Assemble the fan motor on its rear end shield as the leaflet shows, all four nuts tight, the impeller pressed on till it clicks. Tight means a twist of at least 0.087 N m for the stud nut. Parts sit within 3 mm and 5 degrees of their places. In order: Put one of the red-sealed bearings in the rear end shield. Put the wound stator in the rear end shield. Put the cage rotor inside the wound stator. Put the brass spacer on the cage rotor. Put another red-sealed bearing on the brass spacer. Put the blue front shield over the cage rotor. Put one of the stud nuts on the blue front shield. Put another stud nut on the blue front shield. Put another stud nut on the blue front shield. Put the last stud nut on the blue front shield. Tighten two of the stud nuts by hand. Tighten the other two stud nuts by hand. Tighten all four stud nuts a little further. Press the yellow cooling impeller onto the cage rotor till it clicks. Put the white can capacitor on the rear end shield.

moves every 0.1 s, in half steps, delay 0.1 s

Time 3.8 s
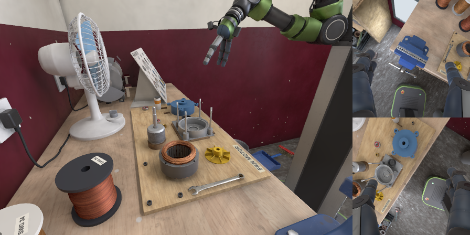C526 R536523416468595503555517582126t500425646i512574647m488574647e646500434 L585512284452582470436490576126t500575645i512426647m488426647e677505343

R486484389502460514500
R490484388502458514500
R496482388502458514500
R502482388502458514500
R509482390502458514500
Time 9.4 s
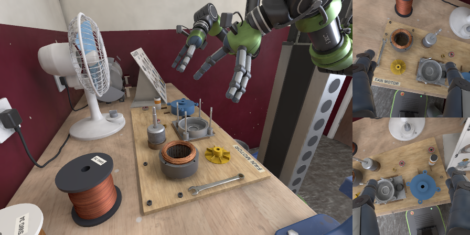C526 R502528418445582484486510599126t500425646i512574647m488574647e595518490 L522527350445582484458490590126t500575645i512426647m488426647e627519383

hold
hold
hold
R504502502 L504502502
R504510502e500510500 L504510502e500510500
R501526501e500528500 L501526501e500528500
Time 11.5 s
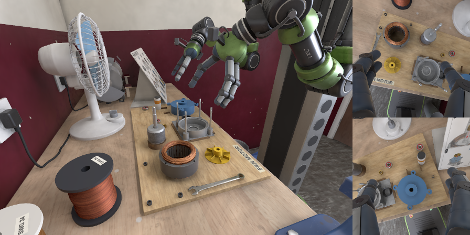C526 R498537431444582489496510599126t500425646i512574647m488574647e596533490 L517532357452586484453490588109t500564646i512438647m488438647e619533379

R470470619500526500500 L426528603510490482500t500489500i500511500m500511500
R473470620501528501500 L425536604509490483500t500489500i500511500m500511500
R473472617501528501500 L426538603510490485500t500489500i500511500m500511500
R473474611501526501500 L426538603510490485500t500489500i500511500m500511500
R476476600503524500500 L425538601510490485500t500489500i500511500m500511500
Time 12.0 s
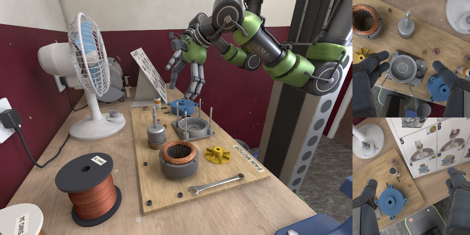C526 R491531457443582500515511598126t500425646i512574647m488574647e598533488 L500539379466593487445492583078t500548646i512453647m488453647e605531379

R479478586501520499500 L424538603509490483500t500489500i500512500m500512500
R485484566501516499500 L424540603507490485500t500489500i500512500m500512500
R489486549500512500500 L425538601507490485500t500496499i500503499m500503499
R495492527 L425538601510490485500t500479495i500516497m500516497
L427538600510490485500t500497500i500502500m500502500
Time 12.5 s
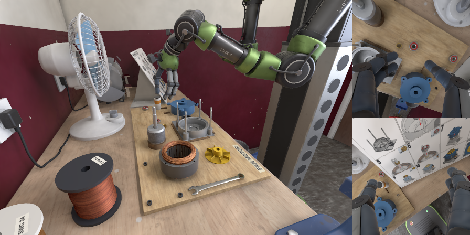C526 R487527473444582507528510596126t500425646i512574647m488574647e594533486 L483547401479597490438495578050t500534645i512467646m488467646e588526384

L427540600510490485500t500481495i500516497m500516497
R503498500 L425540598510490485500t500505502i500498501m500498501
L427540597510488485500
L430542591510488485500
L441548578509490486500
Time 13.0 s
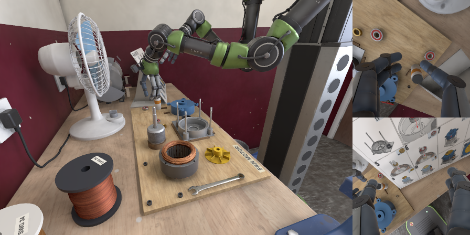C526 R487527474444582508528510595126t500425646i512574647m488574647e594533486 L467556423493600496431498572037t500527645i512473646m488473646e569515393

L456552558507492490500
L475550535504494493500
L488542514504496496500
L497526503
L501512499
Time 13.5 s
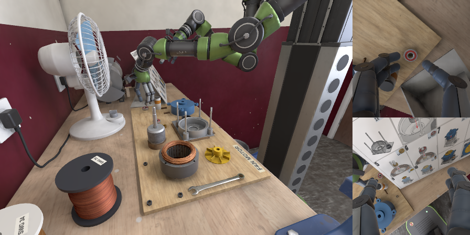C526 R487527474444582508528510595126t500425646i512574647m488574647e594533486 L459567433500600499427501569040t500529646i512472646m488472646e556501400

hold
hold
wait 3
R503498497 L503498497
L502498496
R503498497
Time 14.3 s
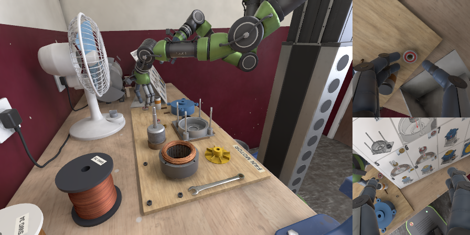C526 R487527474444582508528510595126t500425646i512574647m488574647e594533486 L459568433500600500427500568040t500529646i512472646m488472646e555501400

hold
hold
L503510497
L504524496
L504532496
L504528496
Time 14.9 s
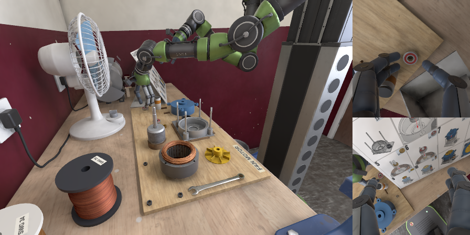C526 R487527474444582508528510595126t500425646i512574647m488574647e594533486 L459570433500600500427500569040t500529646i512472646m488472646e555500399

L503518497
hold
hold
hold
hold
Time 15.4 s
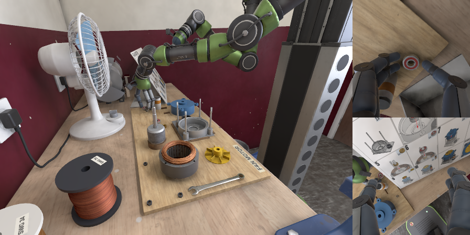C526 R487527474443582508528510595126t500425646i512574647m488574647e594533486 L459573433500600500427500569040t500529645i512472646m488472646e554499399

Lt500495500i500505500m500505500
hold
hold
Lt500495500i500504500m500504500
Lt500495500i500504500m500504500
Lt500495500i500504500m500504500
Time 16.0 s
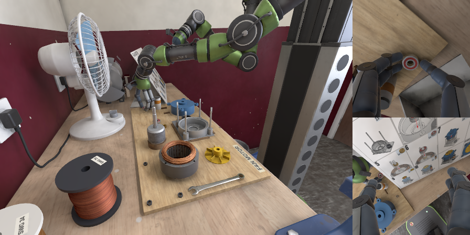C526 R487527474444582508528510595126t500425646i512574647m488574647e594533486 L459573433500600500427500568031t500525645i512477646m488477646e554499399

Lt500495500i500504500m500504500
Lt500500499i500504500m500499500
Lt500499500i500501500m500501500
Lt500495498i500502499m500503499
Lm500504499
hold
L504500499
L504496499
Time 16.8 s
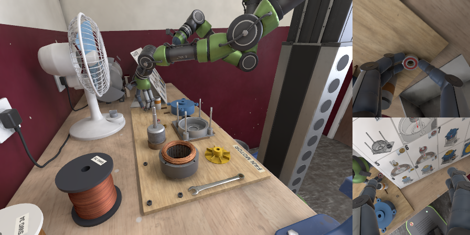C526 R487527474444582508528510595126t500425646i512574647m488574647e594533486 L459573433500600500427500568025t500522645i512480646m488479646e554499399

L504492499
L504488499
L507482496
L522472479500502500500
L541462459500504500500
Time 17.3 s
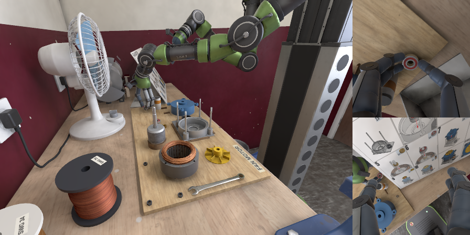C526 R487527474444582508528510595126t500425646i512574647m488574647e594533486 L460572432500600500427500569025t500521645i512480646m488479646e555500399

L563450438500506500500
L577444424500508500500
L584440417500508500500
L586438416500508500500
R501498499 L584438417499508499500
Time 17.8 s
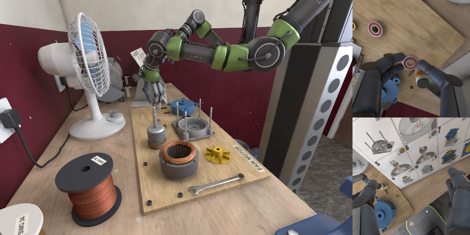C526 R487527473444582508528510595126t500425646i512574647m488574647e594533486 L473561418499600500430499572025t500521645i512480646m488479646e569515392

L584438417499508499500
L583440416499508499500
L583440416500508497500
L584438415500508497500
L586438416500508497500
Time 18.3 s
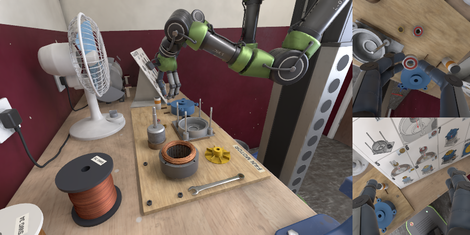C526 R487527473444582508528510595126t500425646i512574647m488574647e594533486 L491548401499600500435499576025t500521645i512480646m488479646e583523384

L586442416499508499500
L584452417499508499500
L576490426499508499500
L564534437500508497500
L542578457500508497500
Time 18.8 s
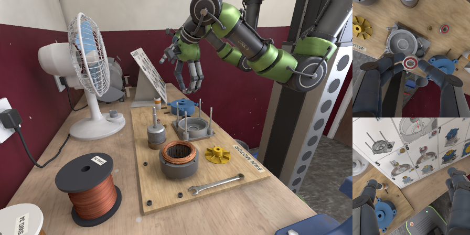C526 R487527473444582508528510595126t500425646i512574647m488574647e594533486 L508539383499600500439499579025t500521645i512480646m488479646e592528378

L520600478
L507604493499506499500
L504592499
L503572500
L503550500
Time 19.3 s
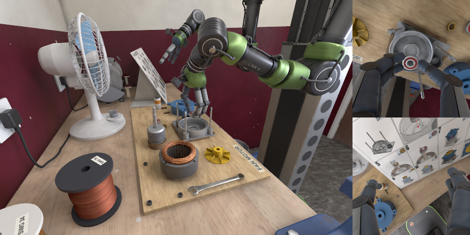C526 R487527473444582508528510595126t500425646i512574647m488574647e594533486 L512559379500600500443500582025t500521645i512480646m488479646e603531378

L503530500
hold
hold
hold
hold
Lt500497500i500503499
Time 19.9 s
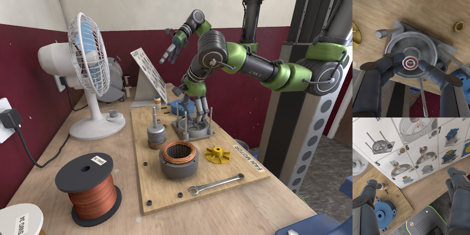C526 R487527473444582508528510595126t500425646i512574647m488574647e594533486 L512565379500600500443500582025t500521645i512480646m488479646e605531378

hold
L501498501
L501498501500502500500t500496499i500502500
Lt500497499m500502500
L503498500500500500500t500496501i500502501m500503501
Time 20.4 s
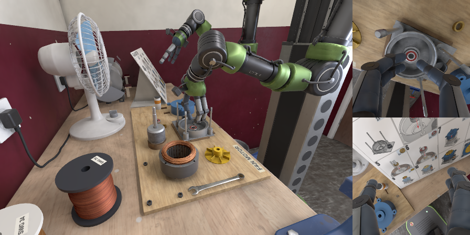C526 R487527473444582508528510595126t500425646i512574647m488574647e594533486 L512565379500600500443500582018t500518645i512483646m488482646e605531378

Li500503501
Lt500497501i500503501m500503501
Lt500495500i500504500m500505500
Lt500494500i500505500m500505500
Lt500495500i500505500m500505500
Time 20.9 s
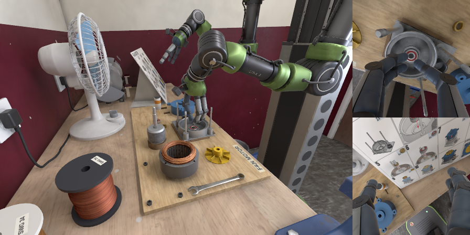C526 R487527473444582508528510595126t500425646i512574647m488574647e594533486 L512565379500600500443500582009t500512646i512487647m488487647e605531378

Lt500495500i500505500m500505500
L501500499t500495500i500505500m500505500
L501504499i500505500m500506500
L503498500t500498499i500502499m500502499
Lt500495498i500504499m500504499
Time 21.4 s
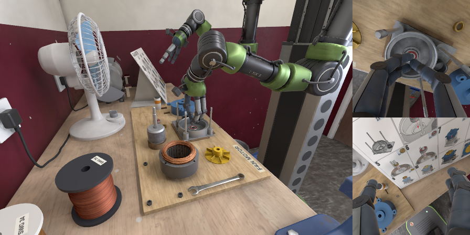C526 R487527473444582508528510595126t500425646i512574647m488574647e594533486 L512565379500600500443500582000t500505646i512493647m488494647e605531378

Lt500496498
Lt500496498i500503499m500504499
Li500503499
Lt500497499m500503499
hold
L500500500
L500504500i500502499m500502499
L503508500
L503510500
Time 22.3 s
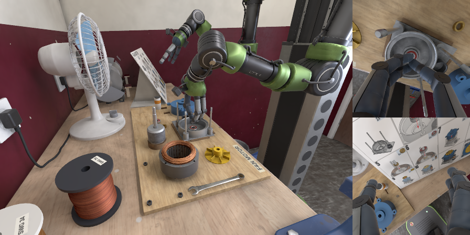C526 R487527473444582508528510595126t500425646i512574647m488574647e594533486 L512565379500600500443500582000t500504645i512495646m488495647e605531378

L503512500
L503512500
L503512500
L500512500
L500510500
